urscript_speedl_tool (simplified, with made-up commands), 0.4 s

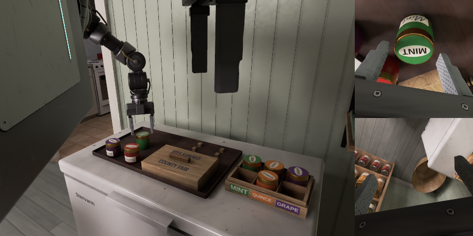R 36 41 269, 0 100 0, -11 0 99, 110. L -160 377 883, 3 98 -21, 99 0 16, 70. Camera 459, -1 34 94, 100 4 0

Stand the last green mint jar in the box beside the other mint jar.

right: speedl(in_tool([0.000, 0.000, 0.000, 0.00, 0.00, 0.00]), a=5)
right: rq_move(0)
left: speedl(in_tool([0.004, -0.001, 0.024, 0.00, 0.00, 0.00]), a=5)
left: rq_move(94)
